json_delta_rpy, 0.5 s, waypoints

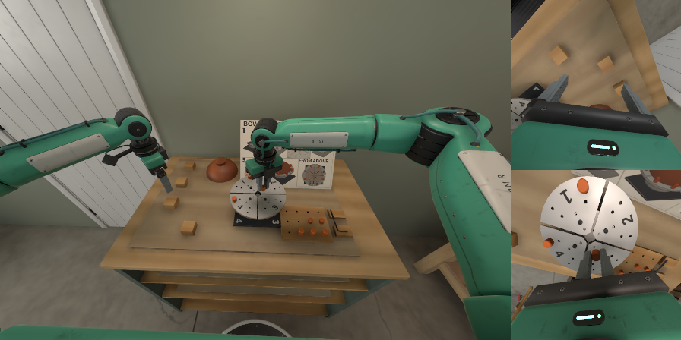R 557 -9 157, 0 0 -100, 48 -88 0, 17. L 546 342 186, -1 0 -100, 70 71 0, 104. Base. Camera 140 5 604, 75 3 -67, 4 -100 0

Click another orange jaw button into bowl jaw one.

{"right": {"position": {"x": 43.8, "y": 99.7, "z": -5.5}, "rotation": {"roll": 0.4, "pitch": -0.7, "yaw": -0.2}, "grip": 0.00}, "left": {"position": {"x": -0.3, "y": 0.0, "z": -0.3}, "rotation": {"roll": 0.1, "pitch": -0.2, "yaw": -0.8}}, "base": {"forward": 0.1, "left": -0.3, "turn_left": 0.0}}
